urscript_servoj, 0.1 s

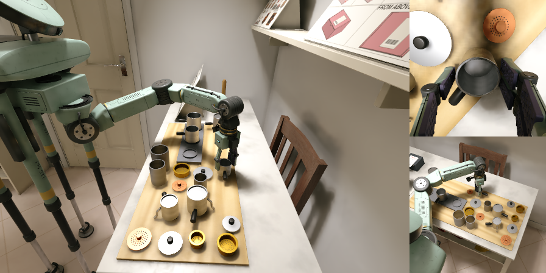R joints -48 102 87 85 -102 -94 9, 792 52 62, 0 0 -100, 72 69 0, 62. Torso joints 557. Base. Camera 809 -613 584, -13 85 -52, 99 17 3
servoj([-0.8464, 1.7869, 1.5169, 1.4775, -1.7829, -1.6463, 0.1616])
rq_move(124)
set_torso([0.557])
set_base([0.000, 0.000, 0.0000])

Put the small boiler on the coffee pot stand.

servoj([-0.8473, 1.7836, 1.5178, 1.4794, -1.7797, -1.6439, 0.1604])
